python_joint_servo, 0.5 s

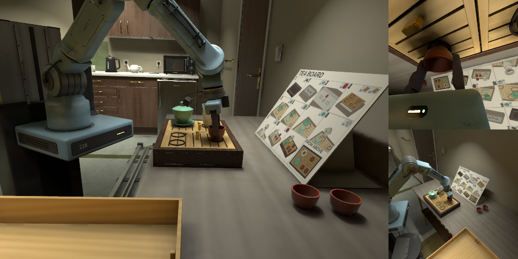R joints 4 41 22 99 -34 40 3, 613 110 908, 16 6 -98, -29 96 1, 51. Torso joints 509. Base. Camera 855 -548 1098, -42 86 -28, 89 45 3
arm.servo_j([0.074, 0.713, 0.387, 1.727, -0.590, 0.698, 0.057])
arm.gripper.move(0.051)
torso.move(0.509)
base.move(0.000, 0.000, 0.000)

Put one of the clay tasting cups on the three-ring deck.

arm.servo_j([0.071, 0.719, 0.383, 1.729, -0.591, 0.686, 0.064])
arm.gripper.move(0.067)
